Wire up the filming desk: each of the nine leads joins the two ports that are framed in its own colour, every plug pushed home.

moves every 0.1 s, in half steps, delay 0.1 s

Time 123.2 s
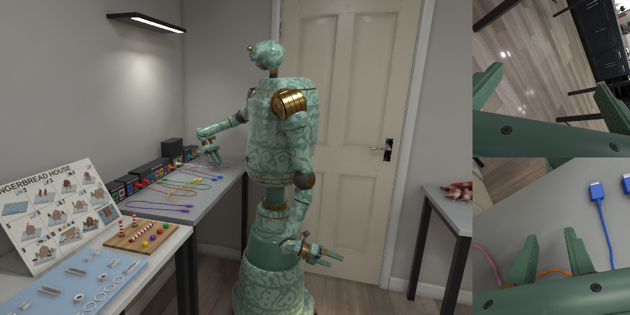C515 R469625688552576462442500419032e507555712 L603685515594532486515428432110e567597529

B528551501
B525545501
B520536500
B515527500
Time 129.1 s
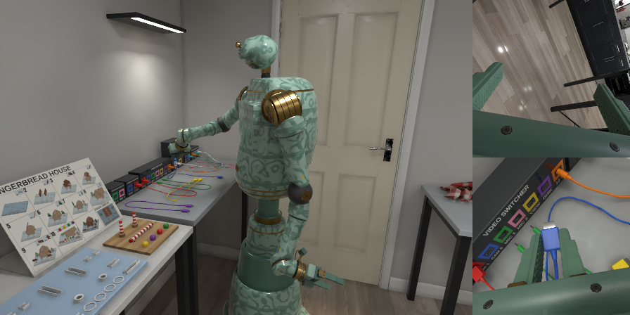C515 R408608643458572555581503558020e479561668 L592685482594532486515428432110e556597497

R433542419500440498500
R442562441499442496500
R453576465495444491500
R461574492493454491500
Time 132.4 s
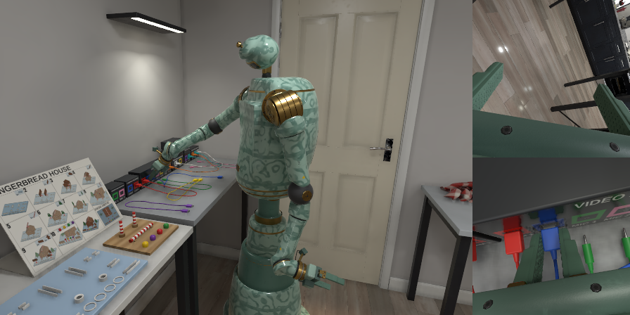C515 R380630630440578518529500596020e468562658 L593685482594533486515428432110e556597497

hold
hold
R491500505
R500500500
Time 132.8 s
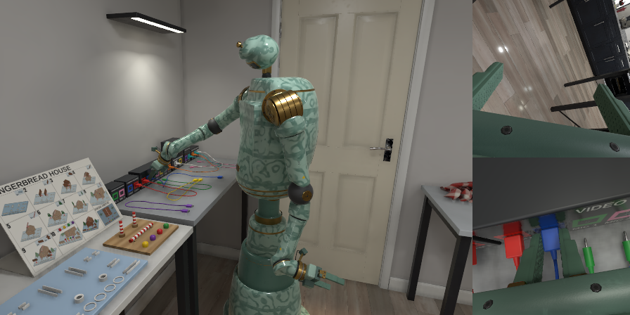C515 R378630630441578518529500596020e467562658 L593685482594533486515428432110e556597497

R502500500
hold
hold
hold
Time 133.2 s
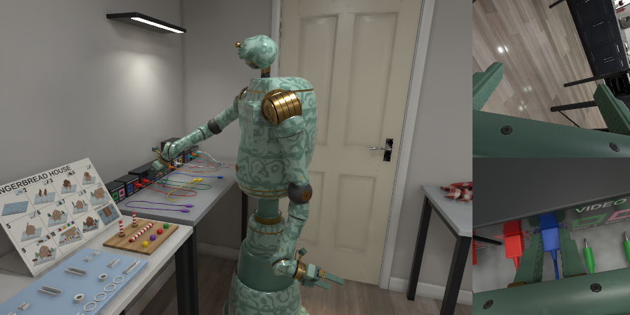C515 R378630630439577518529500596020e468563659 L592685482594532486515428432110e556597497

hold
R502500498
hold
hold
R504500501500500500512
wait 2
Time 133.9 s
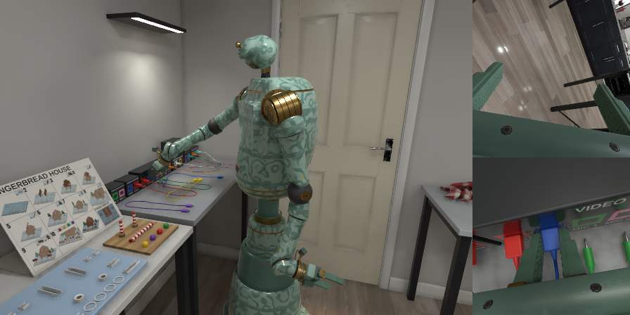C515 R379630630439577519529500596031e468563659 L592685482594532486515428432110e556597497

hold
hold
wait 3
R498498498
hold
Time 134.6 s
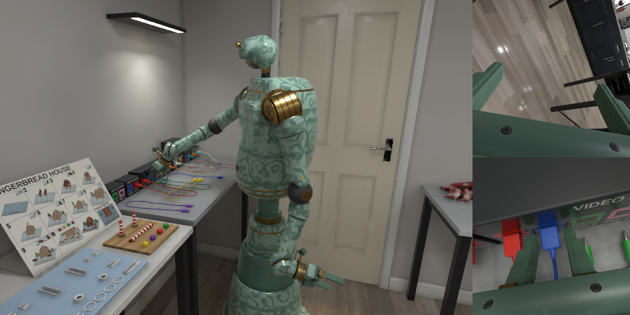C515 R379630630439577519529500596032e468563659 L592685482594532486515428432110e556597497

hold
hold
R520474491500506500500
R539448482500514500500
R549444483500532500500
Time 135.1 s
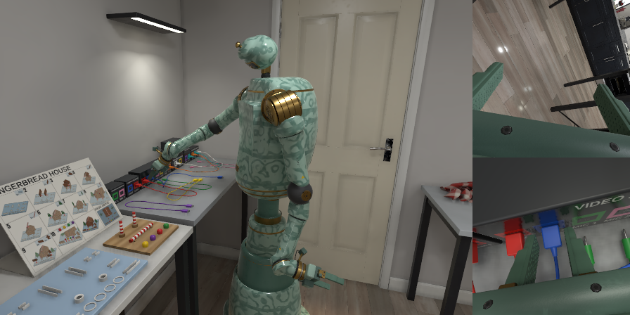C515 R380628629439577520531500595032e468562659 L592685482594532486515428432110e556597497

R552452494500552500500
R552468514502560500500
R555480535502560498500
R559488551500560498500
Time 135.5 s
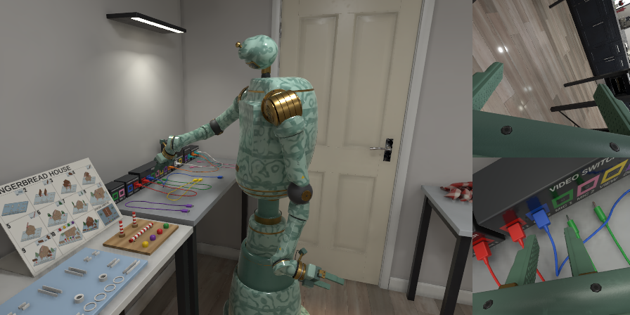C515 R391618628448577538560501580032e469564659 L592685482594532486515428432110e556597497

R563492564500562500500
R568496573502562500500
R569500577502560498500
R569500579502560498500
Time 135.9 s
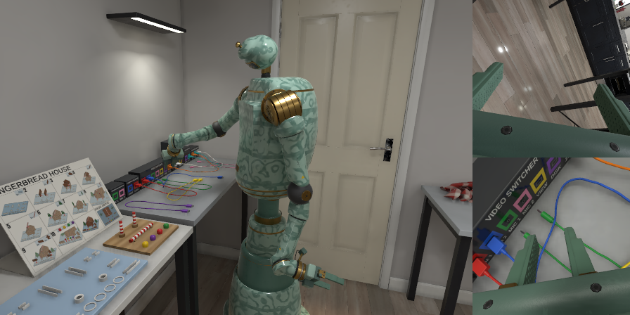C515 R405616641470577556589501546032e474567660 L592685482594532486515428432110e556597497

R571502578502562498500
R572502570502562498500e519488523
R572502561500562498500e514476528
R569502551500560498500e503458533
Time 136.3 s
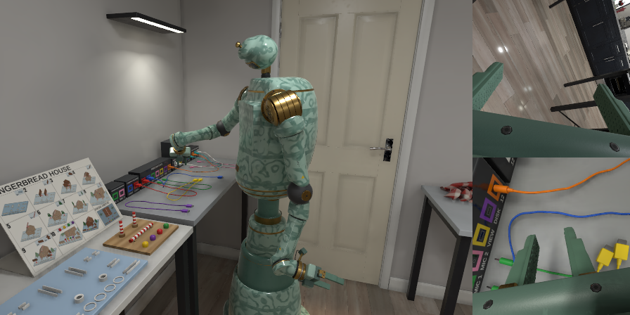C515 R422617659501577564600500498032e480564667 L593685482594532486515428432110e556597497

R571500541500560498500e495444536
R570500533502562498500e497450530
R569500523502562498500
R569500512500562498500
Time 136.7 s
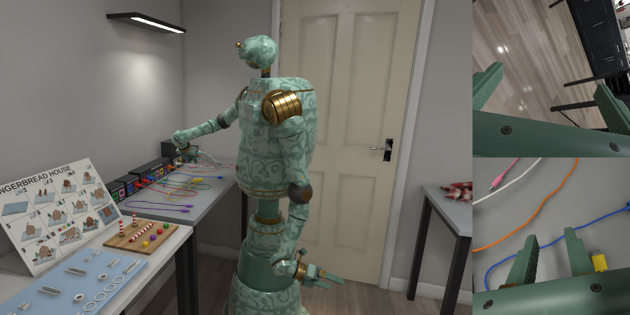C515 R435617666526577559591500459032e479556672 L592685482594532486515428432110e556597497

R568502502500562500500
R567502496500562500500
R564502490500560498500
R560502489500560498500
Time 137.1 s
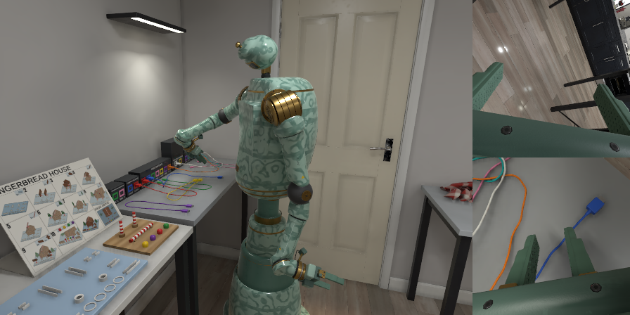C515 R450618668549577542564501423032e482549677 L592685482594532486515428432110e556597497

R558504489500562498500
R550508489498562500500
R542510490498560500500e528482516
R528516492500560500500
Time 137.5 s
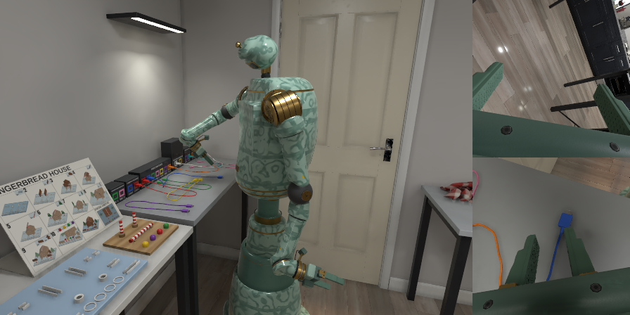C515 R462619665562577516524500403032e487543681 L592685482594532486515428432110e556597497

R513522494500558500500
R505524497500546500500
R500524498500532500500
R500516498500518500500
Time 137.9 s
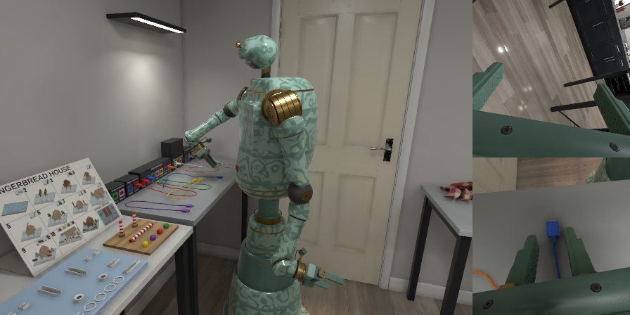C515 R466623664563577489483500401032e490542683 L592685482594532486515428432110e556597497

hold
hold
hold
R516518500500498500500
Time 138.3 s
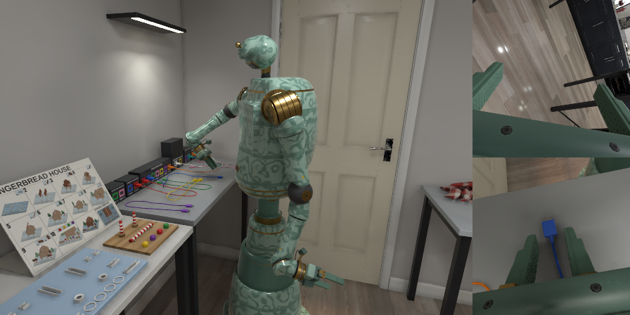C515 R466626664562577484475500403032e490543682 L592685482594532486515428432110e556597497

R530536501
R533542499500498500500
R529542498500498500500
R519536497
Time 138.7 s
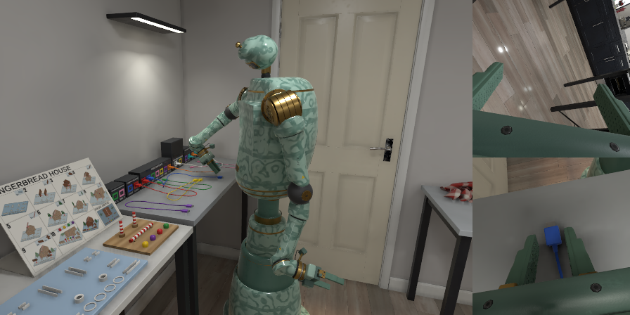C515 R471633664562577485476500403032e492544682 L592685482594532486515428432110e556597497

R509530497
R502520500
R502514500
hold
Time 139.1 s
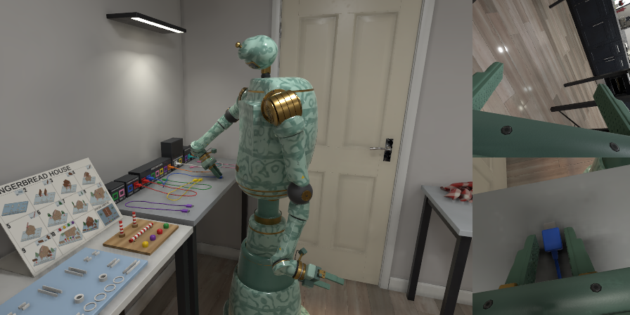C515 R473639663563576485477500403032e492549681 L592685482594532486515428432110e556597497

hold
R500500498500500500468
hold
hold
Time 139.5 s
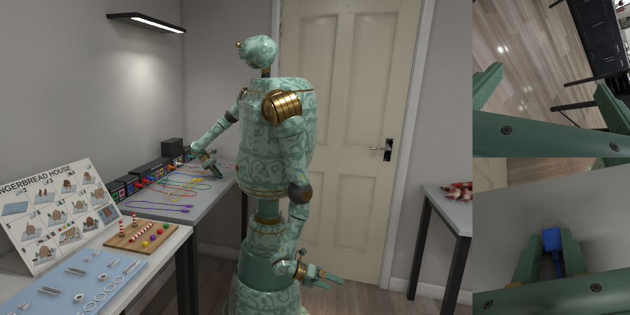C515 R473639663563576485477500403020e492549681 L592685482594532486515428432110e556597497

hold
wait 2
R500468498500494500500
R502434498500486502500
R506406501502474502500
